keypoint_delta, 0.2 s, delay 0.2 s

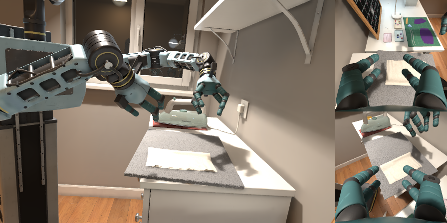R -45 127 589, 38 63 68, 87 0 -49, 50, tips 19 -33 131, 19 33 131, -19 33 131, -19 -33 131. L 153 126 694, 2 65 -76, -100 0 -2, 49, tips 19 33 131, 19 -33 131, -19 -33 131, -19 33 131. Camera 1182, 2 21 98, 100 -9 0

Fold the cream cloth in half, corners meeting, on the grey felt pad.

done
